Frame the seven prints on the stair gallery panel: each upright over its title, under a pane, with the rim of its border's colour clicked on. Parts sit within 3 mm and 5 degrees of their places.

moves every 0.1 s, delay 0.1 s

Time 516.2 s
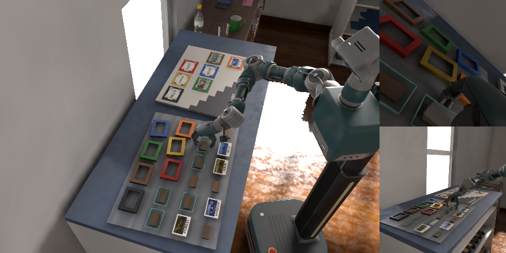C548 R523776473497600500403497523049t515512624i524576625m506577625r490540561l479539555e582724543

R503480506
R506475515r500501497l500501498
R511478529
R515483542500501499500e534471531
R517490549r499501499l500501499e542467532
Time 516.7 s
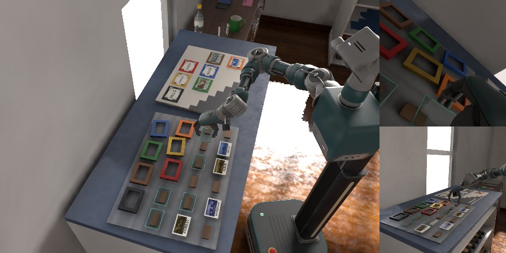C548 R527766485498600501403498524049t515512624i524576625m507577625r491541558l479540553e591715553

R518494550500501499500
R518498550501501499500
R517499551501502499500r500501499l500501499
R517500551
R518499551
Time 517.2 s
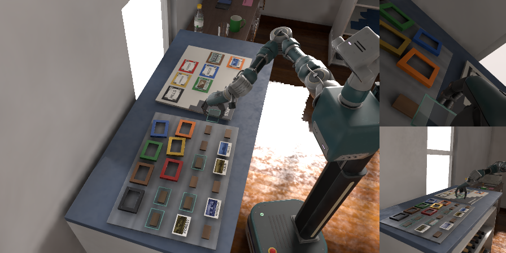C548 R536765513499600501404499526049t515512624i524576625m507577625r490542556l478542551e616697565

R518499551500501499500
R518499551500502499500
R517500551
R517499551501501499500e532476496
R518499551501501499500
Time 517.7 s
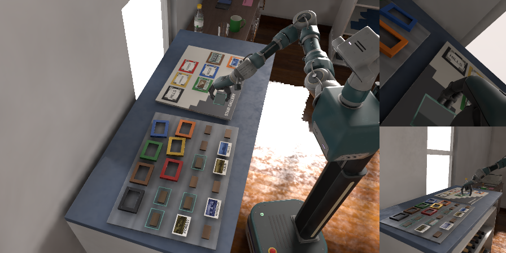C548 R546765541501600502404501528049t515512624i524576625m507577625r490542556l478542551e637680565

R518499550501502500500
R518500550
R517500550500501499500
R517499551500501498500
R517499550
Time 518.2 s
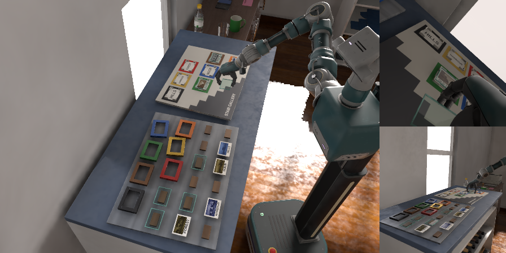C548 R555765569503600502405502530049t515512624i524576625m507577625r490542556l478542551e645668561

R517499549501501499500e495486496
R517499550501502499500e500499500
R517499551
R517500550500501500500
R517500548
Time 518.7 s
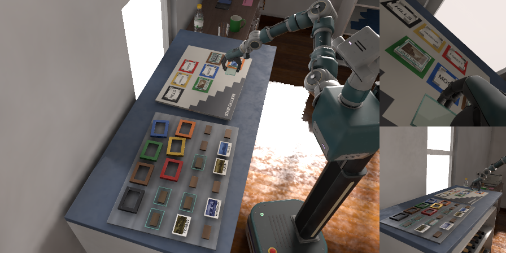C548 R564765598504600503406503533049t515512624i524576625m507577625r490542556l478542551e648670561

R517500547500500499500
R516502547501501499500
R515506546501501499500
R512511537
R508516526
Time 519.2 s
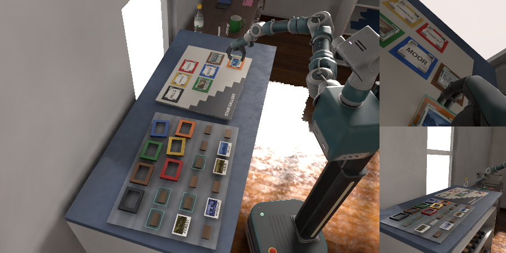C548 R573768623505600502406504535049t515512624i524576625m507577625r490542556l478542551e649685564

R504515513
R502511503
R501505498
hold
hold
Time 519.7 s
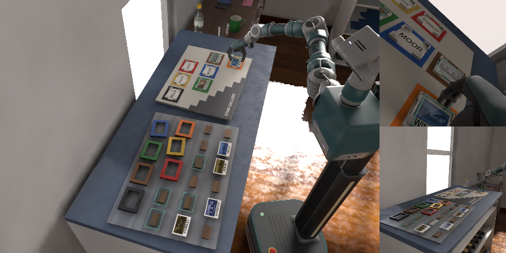C548 R574773627506600503406504535049t515512624i524576625m507577625r490542556l478542551e646689565

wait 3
R500499497
hold
R500499498
hold
hold
R500503499
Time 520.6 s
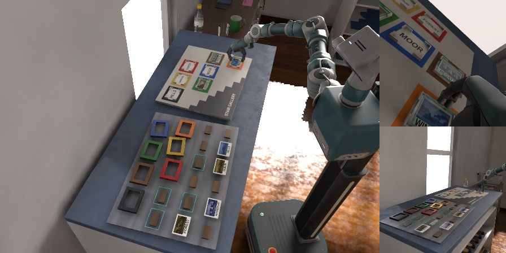C548 R574773626506600503406504535049t515512624i524576625m507577625r490542556l478542551e646688565

R500505499
R499505498
hold
R500501496
R500500496
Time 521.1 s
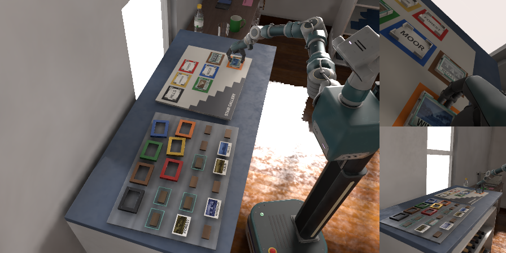C548 R574776626506600503406504535049t515512624i524576625m507577625r490542556l478542551e646689565

R500500497498500500500
R500500498497500501500
R498500499497500501500
R498500499498500502500
R499501499500500503500
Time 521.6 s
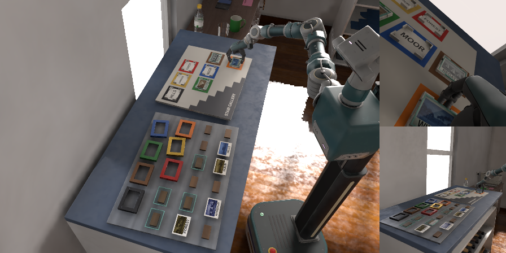C548 R573776626504600499406504535049t515512624i523576625m506576625r490542556l478542551e645691565

R500501498502500504500
Ri500493499m499493498r500501499
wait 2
R500499498500500500500t501508500i500496500m500497500
Rt500501500i499500500m501500500
Rt500499500i500501500m500501500r500499500
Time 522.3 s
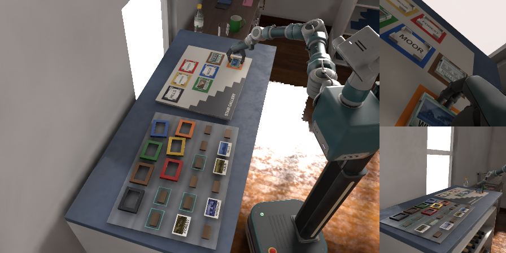C548 R573776626500600501406500535051t515510624i523576626m506577625r490543556l478542551e647692565

Rt500499500i500502500m500502500
Rt500499500i500502500m500502500
R500499499t500498500i500503500m500503500
Rt500492500i500512500m500510500r500498502l500499503
Rt500490500i500515500m500513500r500499506
Rt500494500i500513500m500512500r500499505l501498506
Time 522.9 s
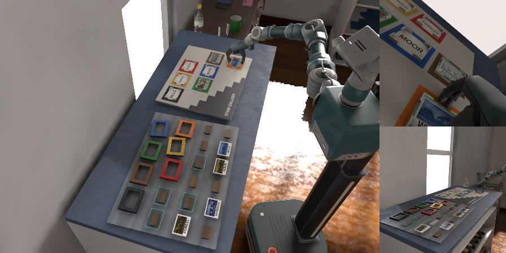C548 R573776626500600501406500535070t515503624i524588626m506587625r490541558l478541553e647692565

Ri500505500m500508500l500499503
R500498498m500505500r500501504l500500503
R500494498t500501500i500499500l500500502
R500488497m500499500
R499481490r500500502
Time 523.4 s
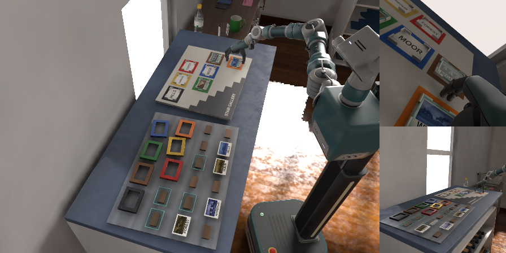C548 R573774626500600501406500535078t515501624i524593626m506595625r490542564l478540558e647691565

R496476482m500497500l501500501
R492479468r500499501
R488485455500499500500m500499500l500499501
R486492448l500499501
R486496447500499500500
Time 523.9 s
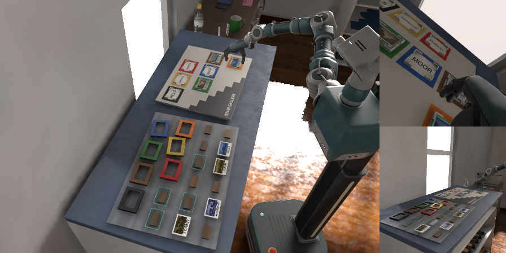C548 R568765608500600501406499534076t515501624i524593626m506592625r490541566l478539559e653677562

R486499448e484467495
R487499450e477466494
R489500458e478475495
R492500468500499499500e481483496
R494501473e487490497
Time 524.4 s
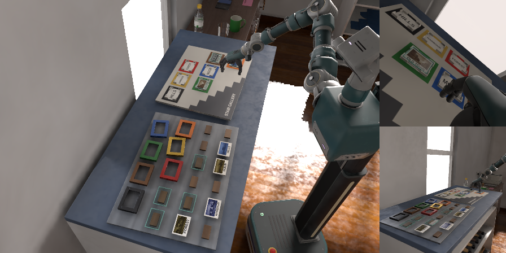C548 R561764585500600501405500532076t515501624i524593626m506592625r490541566l479539560e642660558

R494501472499500500500e501504501
R493501462e516520506
R491501452e517526508
R489500447500499500500e508525508
R488499446
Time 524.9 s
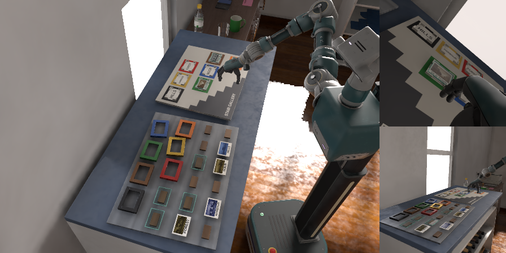C548 R557765564500600500405500531076t515501624i524593626m506592625r490541566l479539560e647669561

R488500445500499500500
R489501446
R490501446500499500500
R491500446500498500500
R492500445
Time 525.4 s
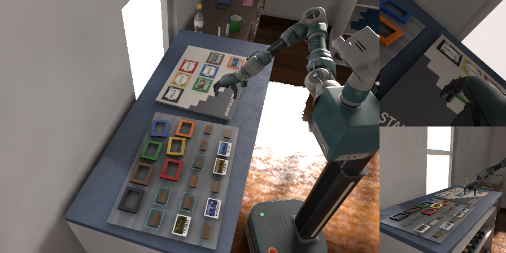C548 R550765535500600500404500529076t515501624i524593626m506592625r490541566l479539560e639680565

R492500445500499500500
R492500445500499500500
R493500445
R494500445500499500500
R494500445500498500500
